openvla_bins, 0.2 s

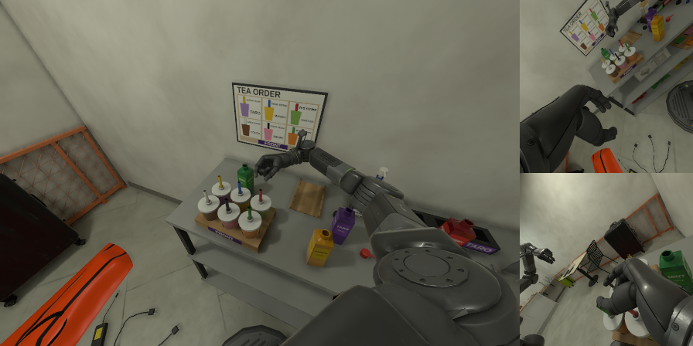R 7 10 616, -44 71 -55, -89 -28 36, 12, tips 15 28 125, 15 66 126, 7 43 71, -10 39 64, -21 39 58. L -450 172 233, 0 76 65, -50 56 -66, 37, tips 15 -20 124, 24 -73 125, 7 -73 125, -10 -40 66, -22 -39 60. Base. Head -30 40. Camera 663, 0 -76 -65

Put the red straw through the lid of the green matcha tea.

128 100 104 128 128 128 33 128 128 128 128 128 128 128 128 129 128 129 128 128 128 129 128 128 128 128 128 128 99 128 128 128 128 128 128 128 128 128 128 128 128 128 128 128 128 128 128 128 128
